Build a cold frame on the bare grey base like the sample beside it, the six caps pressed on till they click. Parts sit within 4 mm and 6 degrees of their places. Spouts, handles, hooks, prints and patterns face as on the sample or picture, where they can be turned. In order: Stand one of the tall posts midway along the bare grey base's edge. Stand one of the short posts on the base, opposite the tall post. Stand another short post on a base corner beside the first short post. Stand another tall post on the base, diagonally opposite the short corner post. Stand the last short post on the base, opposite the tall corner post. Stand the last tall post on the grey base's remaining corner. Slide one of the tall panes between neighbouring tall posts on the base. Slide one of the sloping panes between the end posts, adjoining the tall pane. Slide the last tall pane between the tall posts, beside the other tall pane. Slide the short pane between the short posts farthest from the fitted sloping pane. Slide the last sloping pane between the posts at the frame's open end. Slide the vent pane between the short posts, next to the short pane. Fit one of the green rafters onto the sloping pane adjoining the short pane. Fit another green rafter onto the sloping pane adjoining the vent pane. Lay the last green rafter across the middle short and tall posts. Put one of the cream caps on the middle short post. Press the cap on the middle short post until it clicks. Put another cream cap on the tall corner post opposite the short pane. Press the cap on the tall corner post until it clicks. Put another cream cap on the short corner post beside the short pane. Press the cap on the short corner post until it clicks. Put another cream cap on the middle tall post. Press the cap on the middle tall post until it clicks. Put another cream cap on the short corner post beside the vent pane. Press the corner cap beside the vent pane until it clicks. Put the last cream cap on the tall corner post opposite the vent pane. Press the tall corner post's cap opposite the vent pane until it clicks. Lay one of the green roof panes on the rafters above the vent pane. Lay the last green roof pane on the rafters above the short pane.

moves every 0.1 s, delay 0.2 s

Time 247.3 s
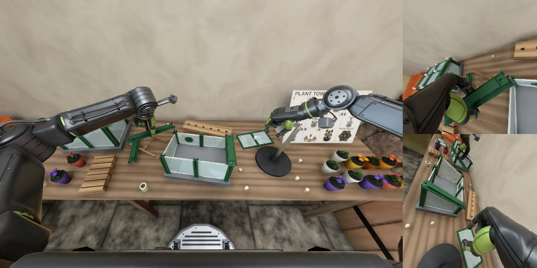C550 R572604339500600500416500554015t515525624i515567626m506544574r490540566l479539559e625549260 L444611349496598481560487421038t515481624i524429626m507428626r490457556l478458551e395563297 E500549

L514493495498483505500e526486518
L514494495498483505500e526487516
L514494496498483504500e527483515
L513495496498483505500e527477514
Re499500502 L513496495499483505500e529477512
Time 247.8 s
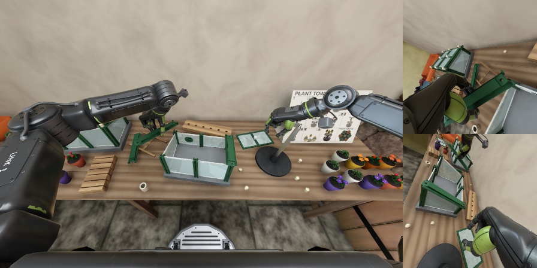C550 R572604339500600500416500554015t515525624i515567626m506544574r490540566l479539559e625549260 L452609346495597476583491445038t515481624i524429626m507428626r490457556l478458551e409556305 E500549

L514497495499483505500e530478510
L513500496499483505500e531484509
L512504496499484505500e529490507
L510508496499486504500e526497506
L506512497499491503500e519503504
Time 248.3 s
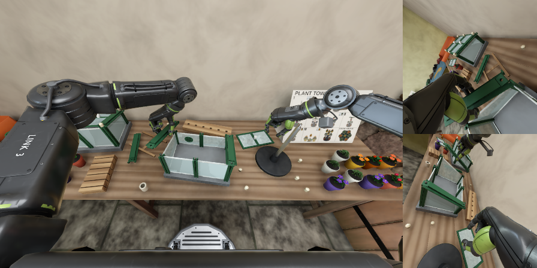C550 R572604339500600500416500554015t515525624i515567626m506544574r490540566l479539559e625549260 L459609344493596472597500474038t515481624i524429626m507428626r490457556l478458551e425545311 E500549

L503512498499496502500e513502502
L500506499500499500500
L499500499
hold
hold
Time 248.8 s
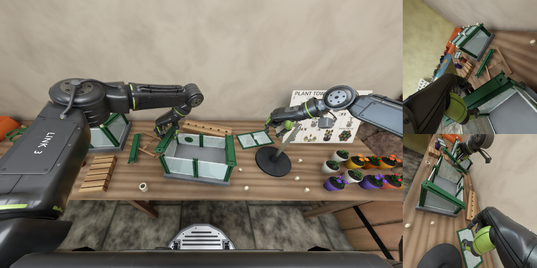C550 R572604339500600500416500554015t515525624i515567626m506544574r490540566l479539559e625549260 L461614343492595471598503483038t515481624i524429626m507428626r490457556l478458551e430546311 E500549

hold
hold
hold
L498501498502499500500
L497503498503498501500e502497500
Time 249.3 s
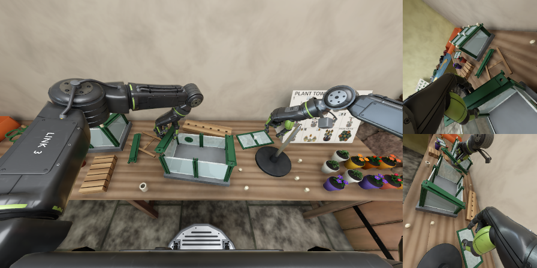C550 R572604339500600500416500554015t515525624i515567626m506544574r490540566l479539559e625549260 L462614343492595471598503483038t515481624i524429626m507428626r490457556l478458551e430546311 E500549

L497504499
L498504499502500500500e503495500
hold
hold
hold
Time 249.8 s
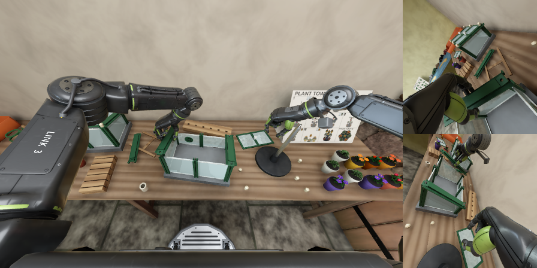C550 R572604339500600500416500554015t515525624i515567626m506544574r490540566l479539559e625549260 L461617343492596474599504484038t515481624i524429626m507428626r490457556l478458551e430544311 E500549

L498498499
hold
hold
hold
L499500499
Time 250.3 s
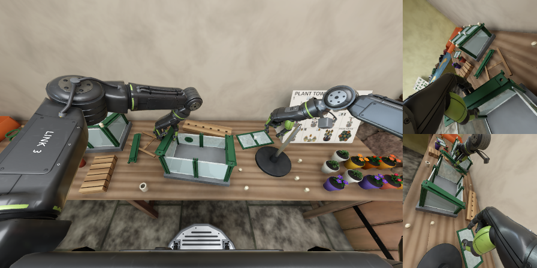C550 R572604339500600500416500554015t515525624i515567626m506544574r490540566l479539559e625549260 L461616343492596474599504484038t515481624i524429626m507428626r490457556l478458551e430544311 E500549

L498501499501499500500
L498503499t502488499m499506498
L499504499500500500500
L499505499
L499505499
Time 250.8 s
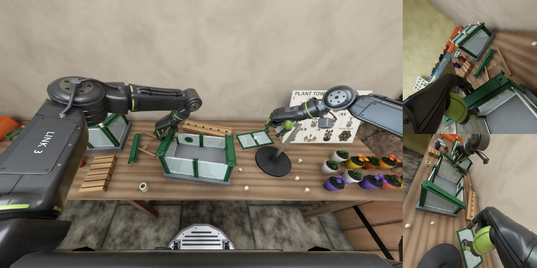C550 R572604339500600500416500554015t515525624i515567626m506544574r490540566l479539559e625549260 L460618344492596475599504485038t516481625i524429626m506428625r490457556l478458551e430545311 E500549

L499504499499500500500
L499503499
hold
Lt500488497
hold
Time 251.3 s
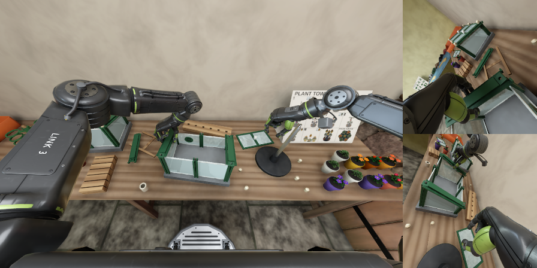C550 R572604339500600500416500554015t515525624i515567626m506544574r490540566l479539559e625549260 L460620344492596474599504485038t516481625i524429626m506429625r490457556l478458551e431547312 E500549

hold
L499498499
L499495498
L499492498501500500500
L499490499
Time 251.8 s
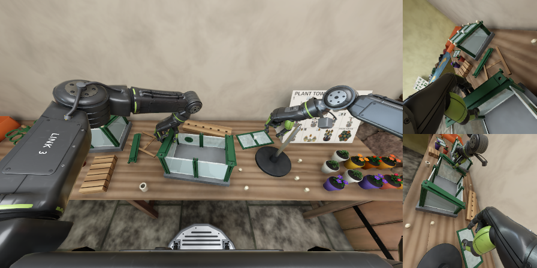C550 R572604339500600500416500554015t515525624i515567626m506544574r490540566l479539559e625549260 L460620343492596474599504485038t516481624i524429626m506429625r490457556l478458551e431547312 E500549

L499490499
L499492498501500500500
L499495499t499489498
L499497499
hold
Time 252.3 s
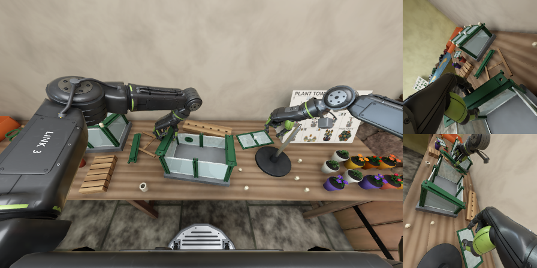C550 R572604339500600500416500554015t515525624i515567626m506544574r490540566l479539559e625549260 L460616343492597475599505485038t516481624i524428626m506429625r490457556l478458551e430545311 E500549

hold
hold
hold
hold
L500500499500500499500
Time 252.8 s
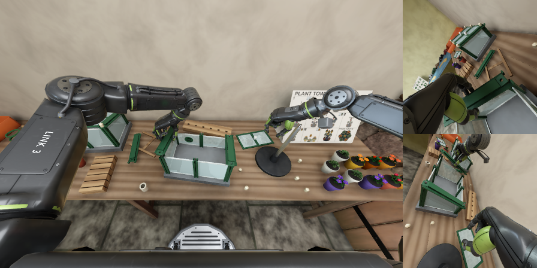C550 R572604339500600500416500554015t515525624i515567626m506544574r490540566l479539559e625549260 L460616343492597475599505485038t515481624i524429626m506429625r490457556l478458551e430545311 E500549

L500501499
L500503500500500499500
L499504500
L499505499
L499505499
L499505499
